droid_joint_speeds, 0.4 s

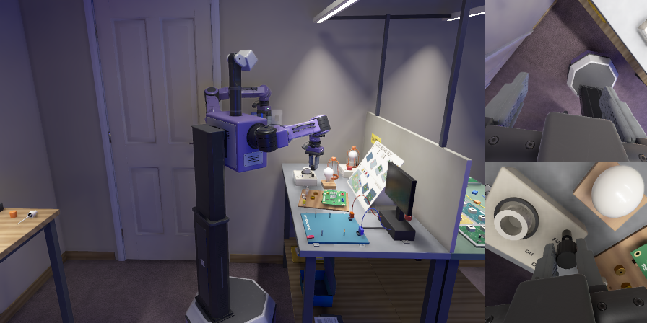R joints 99 11 64 70 83 85 -166, 569 -32 118, 0 -1 -100, 26 -97 1, 27. L joints 152 61 38 103 -28 -110 65, 471 351 324, 0 0 -100, 0 -100 0, 94. Torso joints 834. Base. Camera -794 -1435 731, 50 82 -29, 85 -53 -1

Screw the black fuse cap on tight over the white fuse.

[-0.01, 0.00, 0.00, 0.00, 0.00, -0.02, 0.01, 0.76, 0.00, 0.00, 0.00, 0.00, 0.00, 0.00, 0.00, 0.00, 0.000, 0.000, 0.000, 0.000]
